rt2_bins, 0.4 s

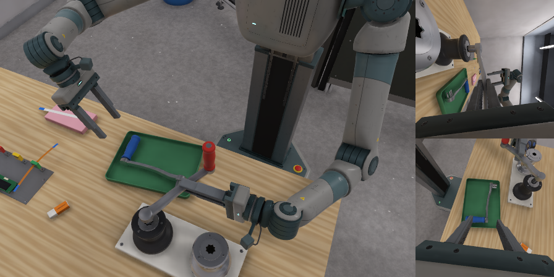R 540 -333 183, -6 43 -90, 99 15 0, 70. L 602 -35 172, 9 -99 -6, 12 -5 99, 12. Camera 935 207 905, -53 -29 -80, -47 88 0

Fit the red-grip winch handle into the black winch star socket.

0 128 128 128 128 128 128 116 128 128 120 128 128 128 255
